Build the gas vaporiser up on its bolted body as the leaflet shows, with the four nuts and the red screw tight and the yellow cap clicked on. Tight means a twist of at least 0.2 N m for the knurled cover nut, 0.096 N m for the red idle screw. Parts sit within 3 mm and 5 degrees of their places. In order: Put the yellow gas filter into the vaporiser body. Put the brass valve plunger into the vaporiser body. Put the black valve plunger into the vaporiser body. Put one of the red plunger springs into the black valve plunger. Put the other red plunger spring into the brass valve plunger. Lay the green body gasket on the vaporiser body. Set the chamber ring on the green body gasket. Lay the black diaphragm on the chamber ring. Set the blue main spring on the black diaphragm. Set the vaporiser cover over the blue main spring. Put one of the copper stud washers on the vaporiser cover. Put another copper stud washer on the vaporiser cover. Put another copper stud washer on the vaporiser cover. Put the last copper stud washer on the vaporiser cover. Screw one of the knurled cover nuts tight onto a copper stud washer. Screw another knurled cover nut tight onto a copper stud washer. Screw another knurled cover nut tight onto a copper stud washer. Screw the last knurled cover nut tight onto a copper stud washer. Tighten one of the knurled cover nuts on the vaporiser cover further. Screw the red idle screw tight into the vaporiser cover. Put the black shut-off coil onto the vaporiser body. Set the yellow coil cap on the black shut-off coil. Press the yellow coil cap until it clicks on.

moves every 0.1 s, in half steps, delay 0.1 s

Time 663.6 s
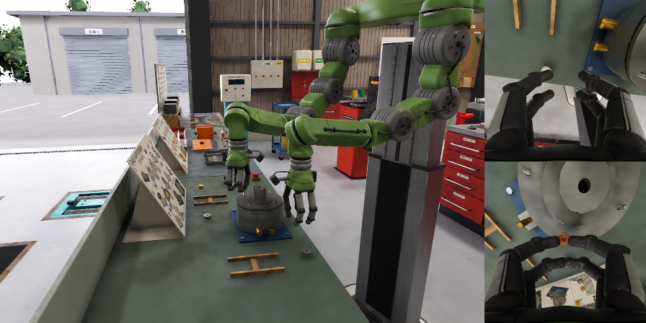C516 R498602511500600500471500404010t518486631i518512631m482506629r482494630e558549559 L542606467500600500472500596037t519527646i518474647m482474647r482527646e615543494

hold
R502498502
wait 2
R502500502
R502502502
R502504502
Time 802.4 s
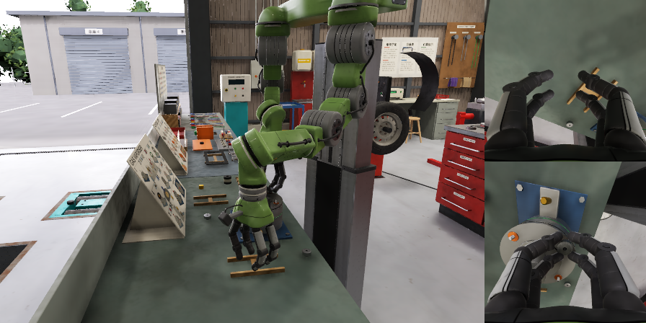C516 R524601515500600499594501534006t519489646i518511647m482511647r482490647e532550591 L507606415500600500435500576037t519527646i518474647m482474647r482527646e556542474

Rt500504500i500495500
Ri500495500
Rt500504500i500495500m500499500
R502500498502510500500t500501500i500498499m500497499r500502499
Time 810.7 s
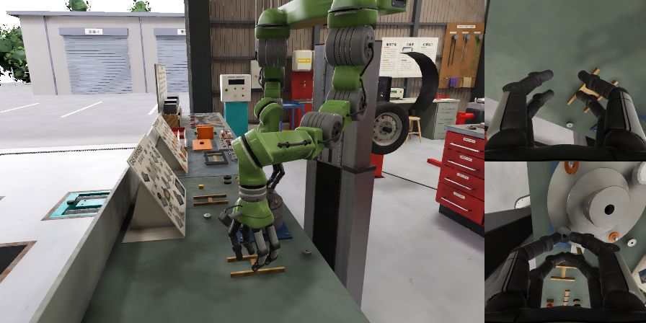C516 R523599518500600500404500472010t519487644i518513644m482504645r482495645e533544595 L507606415500600500435500576037t519527646i518474647m482474647r482527646e557543474

R503510504502504500500
R503514505500506500500
R505516505502518500500
R511518504502554500500
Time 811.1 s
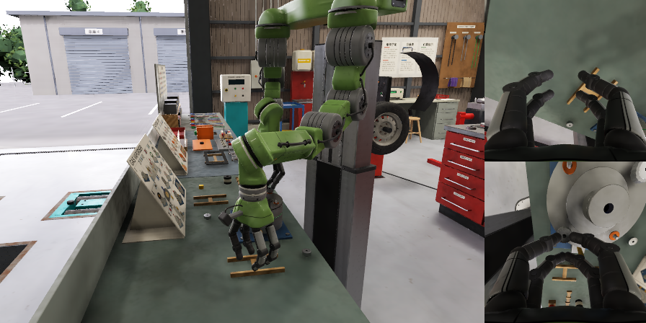C516 R523599518500600498403499476010t518487644i518514644m482504645r482495645e533544595 L507606415500600500435500576037t519527646i518474647m482474647r482527646e557543474

R515516505504590499500
R519516502504608499500
R518516498504614499500
R517516495504616497500
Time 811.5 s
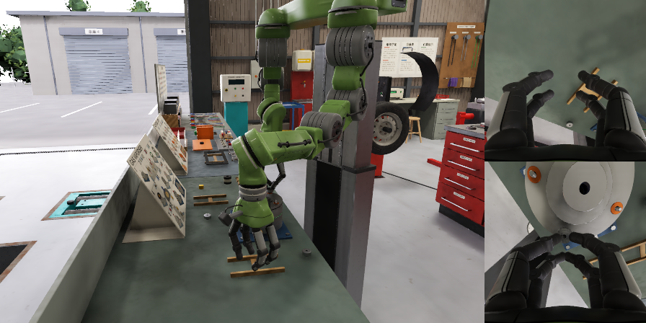C516 R526599518499600499407500537010t517487644i518514644m482504645r482495645e532547595 L507606415500600500435500576037t519527646i518474647m482474647r482527646e557543474

R515516493504604497500
R509516496504566497500
hold
hold
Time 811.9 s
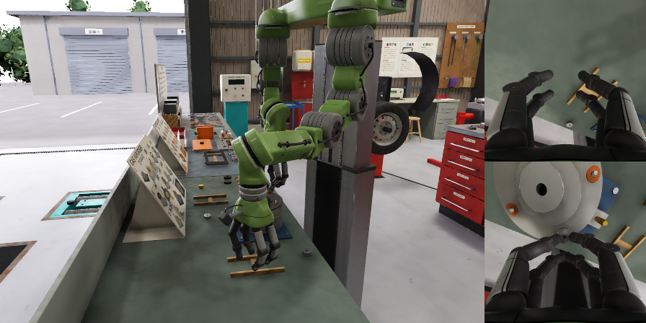C516 R528599517499600499443500582010t516488644i518514644m482504645r482495645e532551593 L507606415500600500435500576037t519527646i518474647m482474647r482527646e557543474

R505516503502508498500
R506516499502534498500
R507516495504558497500
R505516497504548497500
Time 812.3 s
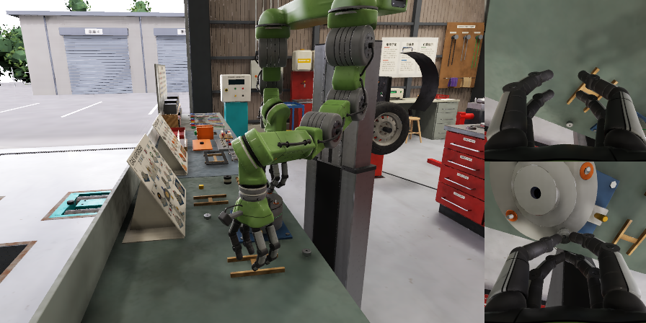C516 R528599516499600499456501590010t516488644i518514644m482504645r482495645e532551592 L507606415500600500435500576037t519527646i518474647m482474647r482527646e557543474

R504516499
hold
hold
R503516504501502496500t502522487i500465478m500465473r500535474
R503512504t501512495i500478491m500482489r500518489
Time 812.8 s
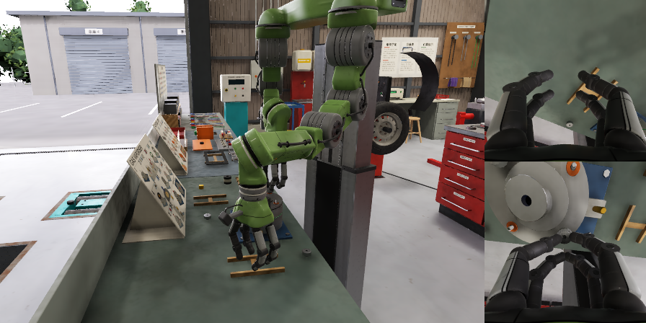C516 R528599515498600499469500595010t516488644i518514644m482504645r482495645e532552591 L507606415500600500435500576037t519527646i518474647m482474647r482527646e557543474

R499486504t501499501i500497500m500505499r500496499
R487460509502500498500t501495503i500505503m500514502r500487502
R453464518500484498500t501495502i500507502r500488502
R419492534500468500500t502496501m500509502
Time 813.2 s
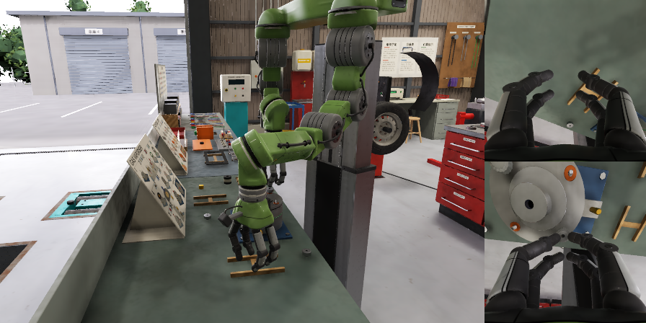C516 R526594516500600500468500595013t517484646i518514646m482512645r482488645e532550591 L507606415500600500435500576037t519527646i518474647m482474647r482527646e557543474

R402518540500458500500i500502500
R397524537500456500500t501500500
R395526525500456502500
R392526511500456502500
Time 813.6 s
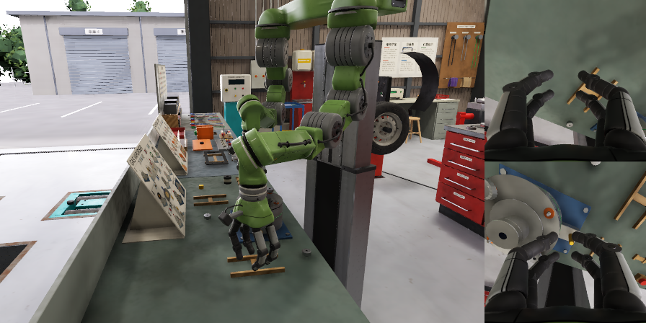C516 R506598523501600500443501582020t519482647i518518646m482518647r482482646e534548594 L507606415500600500435500576037t519527646i518474647m482474647r482527646e557543474

R391526495500454502500
R393526485500454502500
R398528478499456504500
R403536474498456502500
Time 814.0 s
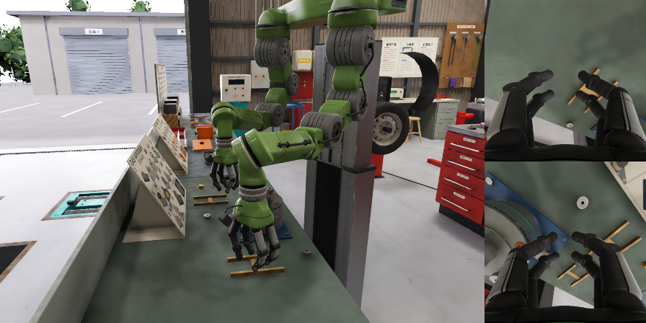C516 R484603522501600501420501560020t519482647i518518646m482518647r482482646e529548585 L507606415500600500435500576037t519527646i518474647m482474647r482527646e557543474

R422556479498456502500
R446572484498458502500
R474572493498468502500
R494558499498478502500
